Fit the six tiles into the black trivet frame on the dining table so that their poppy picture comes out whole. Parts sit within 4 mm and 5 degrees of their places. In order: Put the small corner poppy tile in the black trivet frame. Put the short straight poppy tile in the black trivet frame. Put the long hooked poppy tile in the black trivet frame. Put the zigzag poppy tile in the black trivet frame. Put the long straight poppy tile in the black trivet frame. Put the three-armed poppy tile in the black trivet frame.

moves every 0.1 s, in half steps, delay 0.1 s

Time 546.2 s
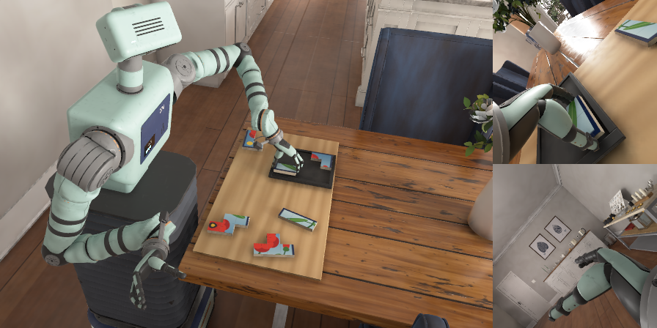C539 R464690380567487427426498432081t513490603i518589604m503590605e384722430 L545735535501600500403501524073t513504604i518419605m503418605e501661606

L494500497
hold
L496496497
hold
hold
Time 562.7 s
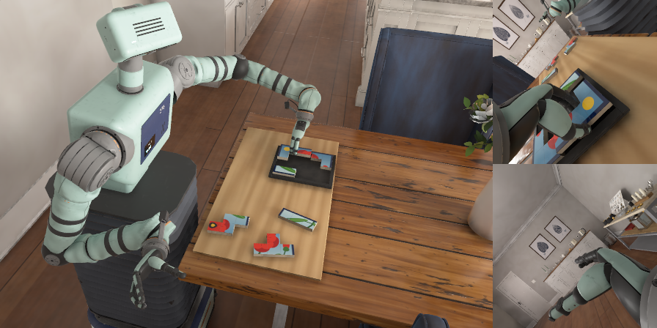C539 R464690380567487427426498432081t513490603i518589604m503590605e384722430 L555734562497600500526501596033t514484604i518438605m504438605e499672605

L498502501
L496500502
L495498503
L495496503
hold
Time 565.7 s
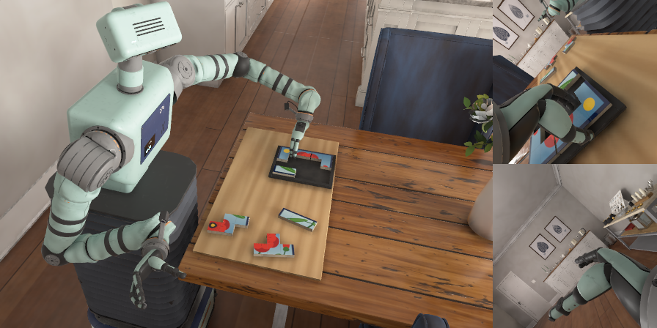C539 R464690380567487427426498432081t513490603i518589604m503590605e384722430 L555735563497600500526501596051t513493605i518429606m504429606e501666605

Le518456492
Le517458489
Le519462485
Le521466484
Le520466482
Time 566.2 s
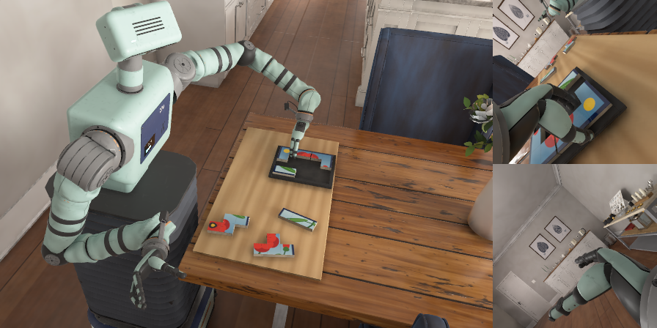C539 R464690380567487427426498432081t513490603i518589604m503590605e384722430 L555735563497600500526501596051t513493605i518429606m504429606e506654602

Le520462478
Le522464474
L497492499t500504500i500496500m500496500e516472480
L496478497t500510500i500490500m500490500
L492466490501496502500t500515499i500485499m500485499
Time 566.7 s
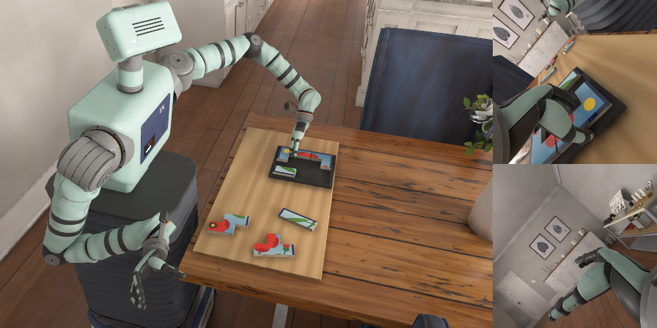C539 R464690380567487427426498432081t513490603i518589604m503590605e384722430 L555734563497600500526501597054t513494605i518427606m504427606e509645598

L481462474501486502500t500514498i500486498m500485499
L468464454502476499500
L458474436502466499500t500505499
L454484425500460500500
L453490423500458500500
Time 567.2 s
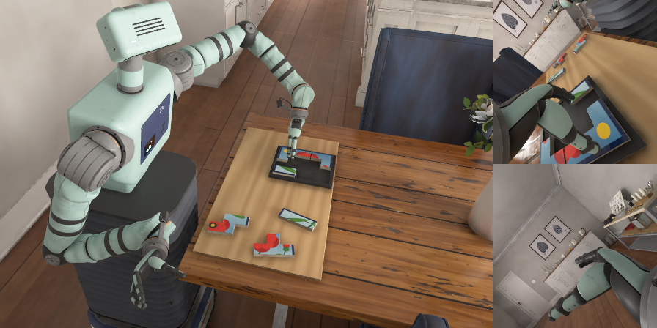C539 R464690380567487427426498432081t513490603i518589604m503590605e384722430 L548727552497600501505499600080t513510603i518411604m504411605e503637603

L452494421499458498500
L450496418499458498500
L452496421500460500500
L459492434497468499500
L469492448497474499500e531462440
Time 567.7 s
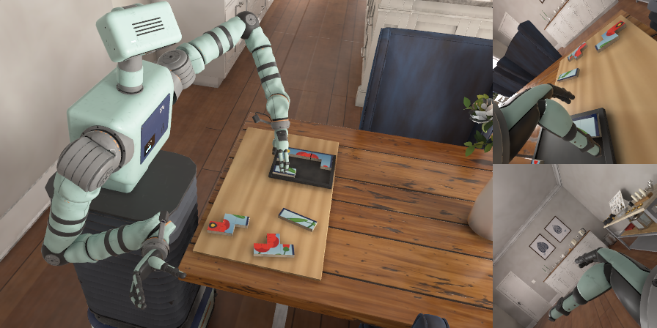C539 R464690380567487427426498432081t513490603i518589604m503590605e384722431 L535726531498600500467499594080t513511603i518411604m504411605e509624591

L474496457500474500500e521490463
L466500450502470499500e523506467
L457498435502462499500e531522460
L453498423502458499500e538540461
L450496422500458500500
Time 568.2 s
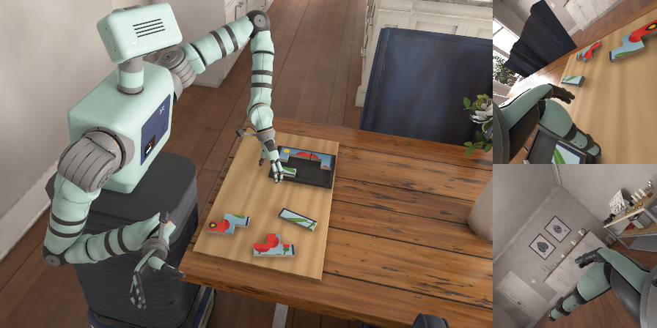C539 R464689380567487427426498432081t513490603i518589604m503590605e384722430 L526726515499600500440499580080t513511603i518411604m504411605e517626580

L449498423500458500500
L451498424499458498500
L453500423499458498500e535538380
L455502422499458498500e522530362
L455504422501458497500
